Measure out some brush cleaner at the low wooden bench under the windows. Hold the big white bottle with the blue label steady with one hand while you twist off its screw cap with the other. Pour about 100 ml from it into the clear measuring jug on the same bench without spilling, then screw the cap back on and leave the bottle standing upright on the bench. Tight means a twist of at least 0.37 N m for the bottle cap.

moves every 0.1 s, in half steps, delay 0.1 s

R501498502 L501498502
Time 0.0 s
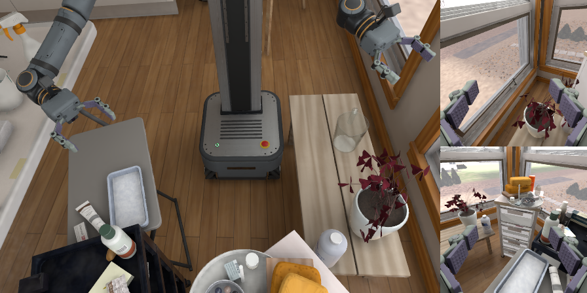C554 R414634362578520440439500421106e406588460 L608632395552522418415509448106e594584513

E491496
E467487
E434474
E401461
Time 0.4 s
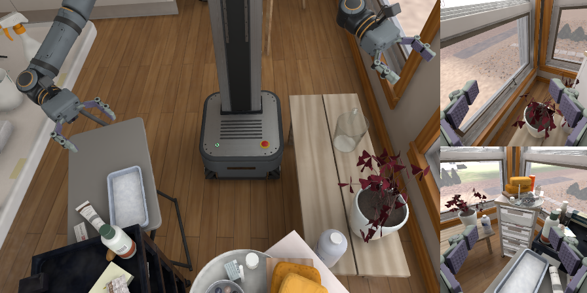C554 R414634362578520440439500421106e406588460 L608632395552522418415509448106e594584513

E377451
E368447
E375450
E398459
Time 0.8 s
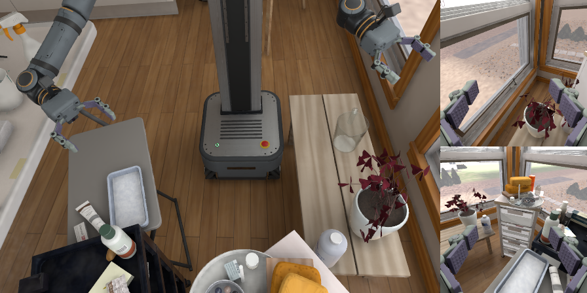C554 R414634362578520440439500421106e406588460 L608632395552522418415509448106e594584513

E433473
hold
hold
hold
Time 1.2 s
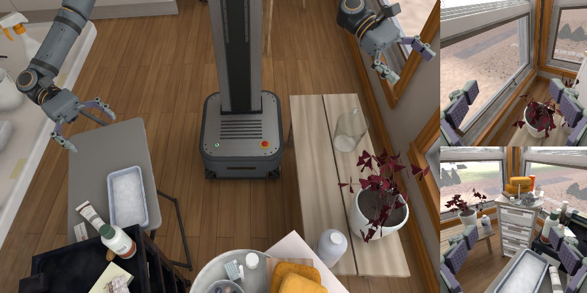C554 R414634362578520440439500421106e406588460 L608632395552522418415509448106e594584513

hold
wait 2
R512494492506498502460 L492500499497502501500
R526488480513496505460 L481500494494506500500
R544480462522494509460 L464502487491508501500
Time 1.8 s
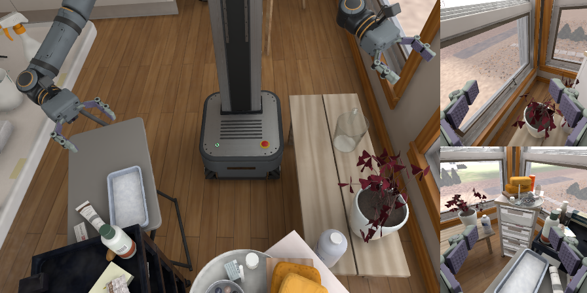C554 R414634362578521441439501421105e406588460 L608632394552522417415508448106e593585514

R559474449529492512460 L454504481489512500500
R573466440535494515460 L443506476487514499500
R581460437540496519469 L436506473487516499500
R587454439541498522500 L429506472487518499500
